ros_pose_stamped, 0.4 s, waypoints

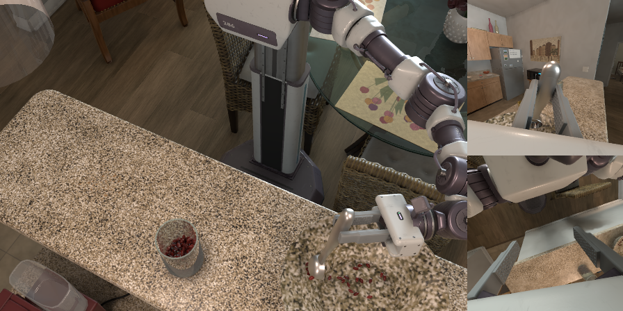R 242 -54 368, -7 18 -98, 5 98 18, 104. L 641 449 217, 56 -82 12, -78 -57 -24, 26. Camera 1022 496 1058, -44 -28 -85, -47 88 -5
right_pose: {position: {x: 0.2417, y: -0.0542, z: 0.3679}, orientation: {x: -0.021, y: -0.995, z: -0.090, w: 0.038}}
right_gripper: {position: 0.1040}
left_pose: {position: {x: 0.6415, y: 0.4492, z: 0.2174}, orientation: {x: 0.544, y: -0.379, z: 0.700, w: 0.265}}
left_gripper: {position: 0.0261}

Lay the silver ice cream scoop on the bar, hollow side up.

right_pose: {position: {x: 0.2415, y: -0.0545, z: 0.3680}, orientation: {x: -0.021, y: -0.995, z: -0.091, w: 0.038}}
left_pose: {position: {x: 0.6897, y: 0.3031, z: 0.2716}, orientation: {x: 0.551, y: -0.452, z: 0.648, w: 0.268}}
left_gripper: {position: 0.0000}
